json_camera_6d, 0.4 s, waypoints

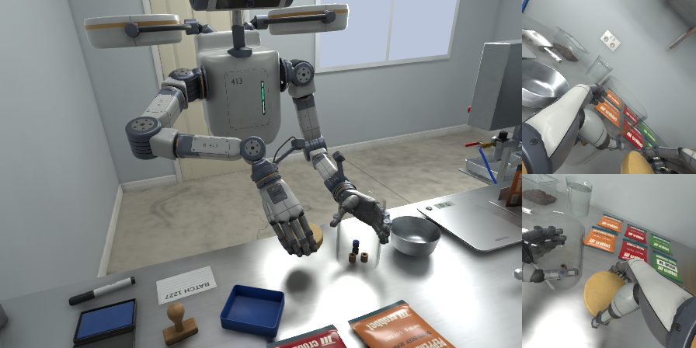R 94 138 733, 37 80 47, 25 40 -88, 94, tips 15 -9 124, 21 99 125, 4 101 125, -13 96 122, -28 95 106. L 216 118 719, -48 49 -73, -86 -8 51, 93, tips 15 3 124, 21 -108 119, 4 -103 126, -13 -104 122, -29 -106 101. Camera 526, -6 -90 -42
{"right": {"position": [0.094, 0.138, 0.733], "rotation": [0.894, -0.444, 0.053, 0.251, 0.401, -0.881], "gripper": 0.094, "thumb": [0.015, -0.009, 0.124], "index": [0.021, 0.099, 0.125], "middle": [0.004, 0.101, 0.125], "ring": [-0.013, 0.096, 0.122], "little": [-0.028, 0.095, 0.106]}, "left": {"position": [0.216, 0.118, 0.719], "rotation": [-0.186, -0.870, -0.458, -0.859, -0.082, 0.505], "gripper": 0.093, "thumb": [0.015, 0.003, 0.124], "index": [0.021, -0.108, 0.119], "middle": [0.004, -0.103, 0.126], "ring": [-0.013, -0.104, 0.122], "little": [-0.029, -0.106, 0.101]}}

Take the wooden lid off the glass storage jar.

{"right": {"position": [0.097, 0.189, 0.758], "rotation": [0.895, -0.443, 0.051, 0.249, 0.401, -0.881], "gripper": 0.079, "thumb": [0.014, 0.034, 0.126], "index": [0.019, 0.075, 0.127], "middle": [0.005, 0.087, 0.125], "ring": [-0.012, 0.090, 0.122], "little": [-0.028, 0.095, 0.106]}, "left": {"position": [0.215, 0.118, 0.719], "rotation": [-0.178, -0.870, -0.459, -0.860, -0.089, 0.502], "gripper": 0.078, "thumb": [0.014, -0.027, 0.125], "index": [0.020, -0.101, 0.122], "middle": [0.005, -0.081, 0.126], "ring": [-0.013, -0.100, 0.123], "little": [-0.028, -0.104, 0.102]}}
